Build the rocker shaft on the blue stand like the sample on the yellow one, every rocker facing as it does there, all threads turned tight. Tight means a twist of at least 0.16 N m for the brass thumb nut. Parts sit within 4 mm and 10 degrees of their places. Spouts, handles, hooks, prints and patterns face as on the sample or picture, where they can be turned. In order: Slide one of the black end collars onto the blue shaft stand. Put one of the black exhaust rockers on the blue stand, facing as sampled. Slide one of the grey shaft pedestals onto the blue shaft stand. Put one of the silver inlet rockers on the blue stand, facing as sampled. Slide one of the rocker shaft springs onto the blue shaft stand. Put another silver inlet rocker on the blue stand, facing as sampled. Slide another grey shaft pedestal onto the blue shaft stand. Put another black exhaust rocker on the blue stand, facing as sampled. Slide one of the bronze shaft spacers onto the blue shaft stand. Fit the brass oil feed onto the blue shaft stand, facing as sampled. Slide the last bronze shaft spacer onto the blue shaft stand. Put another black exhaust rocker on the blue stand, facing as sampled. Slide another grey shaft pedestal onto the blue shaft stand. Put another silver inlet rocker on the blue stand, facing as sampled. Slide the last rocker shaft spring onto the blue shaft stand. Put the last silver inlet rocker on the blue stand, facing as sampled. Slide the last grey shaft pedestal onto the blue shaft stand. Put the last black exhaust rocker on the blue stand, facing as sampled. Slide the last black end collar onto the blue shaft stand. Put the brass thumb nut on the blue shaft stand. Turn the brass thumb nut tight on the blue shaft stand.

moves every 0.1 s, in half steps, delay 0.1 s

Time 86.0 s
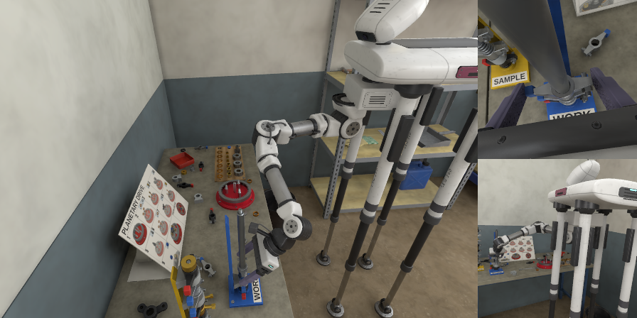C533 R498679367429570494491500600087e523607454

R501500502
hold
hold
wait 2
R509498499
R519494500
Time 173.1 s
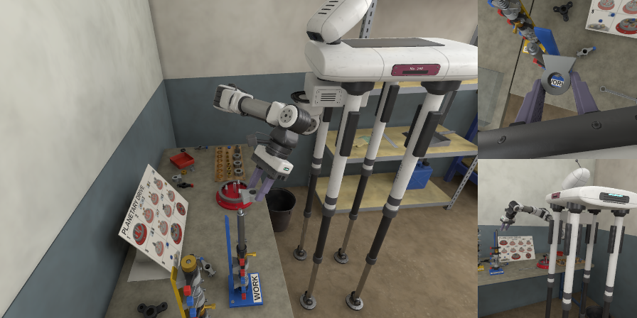C533 R510616380453585475453500588035e489578474

R519476470498514501500
R508490486
hold
hold
R501498502500500500500
R500498500
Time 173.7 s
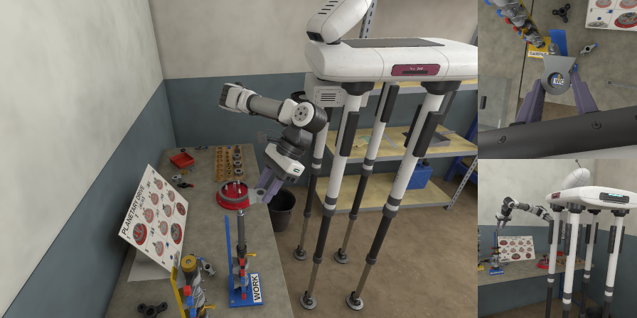C533 R514611375450584479461500592035e495574463

R488500496
R472502489501500502500
R452504478
R440508473
R447514478
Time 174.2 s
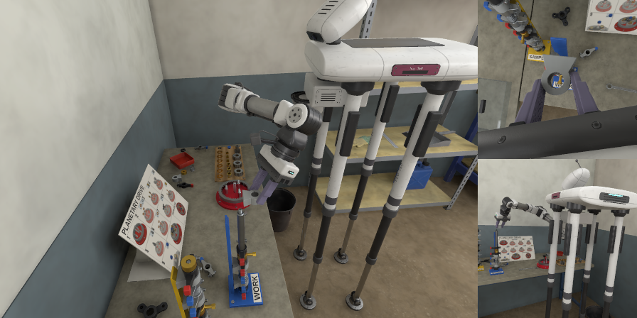C533 R508611372450584480461499592035e495575463

R466522486
R484524493
R496526498
R500530500
R500538500
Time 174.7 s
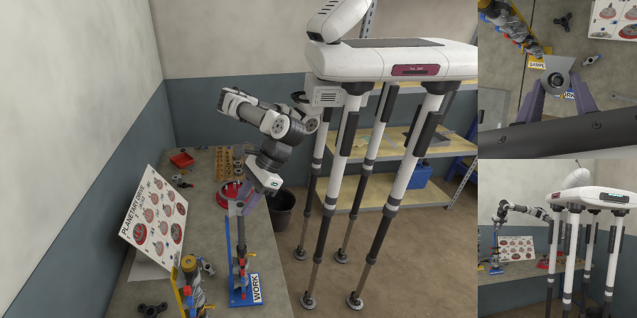C533 R500617369450584479461499592035e493578463

R500552500
R501566502
R501580502
R500588500
R500584500
